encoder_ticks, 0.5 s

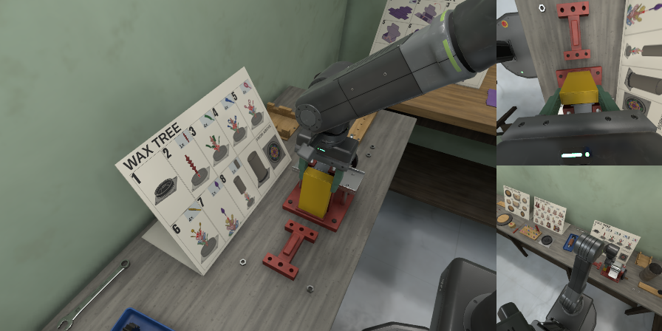R joints 5 29 102 0 46 84, 465 -104 133, 4 0 -100, 100 0 4, 64. Torso joints 454. Camera 326 355 626, 42 -59 -69, -84 -54 -5
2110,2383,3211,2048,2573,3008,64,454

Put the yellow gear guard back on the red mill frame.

2109,2404,3194,2047,2591,3010,52,454
